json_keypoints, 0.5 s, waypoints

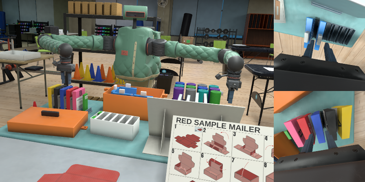R 795 -178 193, 0 0 -100, 2 -100 0, 36. L 677 827 191, 0 0 -100, -99 -13 0, 32. Camera 2078 763 586, -91 -32 -27, -34 94 5
{"right": {"points": [794.4, -178.2, 312.8, 794.0, -149.7, 192.9, 795.3, -206.1, 192.7]}, "left": {"points": [676.8, 826.8, 310.7, 651.3, 823.3, 190.7, 702.4, 830.1, 190.7]}}

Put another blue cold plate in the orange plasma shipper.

{"right": {"points": [794.4, -178.4, 312.9, 793.9, -149.9, 193.0, 795.2, -206.3, 192.9]}, "left": {"points": [677.0, 824.9, 268.0, 651.9, 822.4, 147.8, 703.0, 829.6, 148.1]}}
